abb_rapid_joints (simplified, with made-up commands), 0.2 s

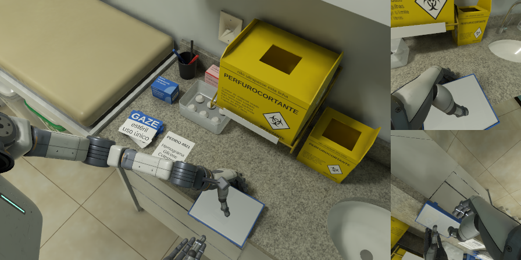R joints 7 14 -20 108 -146 66 -23, 478 -27 47, 69 72 -12, -8 -9 -99, 31, tips 15 24 124, 21 70 125, 4 70 125, -12 70 122, -27 72 109. L joints 37 13 -35 80 5 -71 93, 597 81 43, 32 -46 -83, -69 -71 14, 83, tips 15 2 124, 21 -96 125, 4 -96 125, -12 -97 122, -28 -97 106. Torso joints 640. Camera 433 -231 926, 8 54 -84, 99 -15 0
T_ROB_R: MoveAbsJ [6.8,14.2,-19.6,108.4,-146.3,66.2,-23.0], v10, fine, tool0;
T_ROB_R: g_MoveTo 31.4;
T_ROB_R: Set_thumb [14.9,23.6,124.1];
T_ROB_R: Set_index [21.0,69.6,125.2];
T_ROB_R: Set_middle [4.1,70.3,125.2];
T_ROB_R: Set_ring [-12.5,70.1,121.8];
T_ROB_R: Set_little [-27.3,72.2,109.3];
T_ROB_L: MoveAbsJ [36.9,12.9,-35.4,80.4,5.2,-70.9,93.1], v10, fine, tool0;
T_ROB_L: g_MoveTo 83.3;
T_ROB_L: Set_thumb [15.1,2.4,124.5];
T_ROB_L: Set_index [21.0,-95.5,125.1];
T_ROB_L: Set_middle [4.1,-96.2,125.2];
T_ROB_L: Set_ring [-12.5,-96.7,121.5];
T_ROB_L: Set_little [-27.9,-97.1,106.1];
Set_torso [639.7];

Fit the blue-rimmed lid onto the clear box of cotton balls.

T_ROB_R: g_MoveTo 31.6;
T_ROB_R: Set_thumb [15.1,23.3,124.1];
T_ROB_R: Set_index [20.9,69.8,124.9];
T_ROB_R: Set_middle [4.1,70.4,125.0];
T_ROB_R: Set_little [-27.2,72.1,109.3];
T_ROB_L: MoveAbsJ [36.8,13.0,-35.4,80.6,5.3,-71.0,93.0], v10, fine, tool0;
T_ROB_L: g_MoveTo 82.8;
T_ROB_L: Set_thumb [15.3,1.9,124.8];
T_ROB_L: Set_index [20.9,-95.6,125.1];
T_ROB_L: Set_middle [4.1,-96.0,125.2];
T_ROB_L: Set_ring [-12.5,-96.8,121.6];
T_ROB_L: Set_little [-28.2,-97.6,105.4];
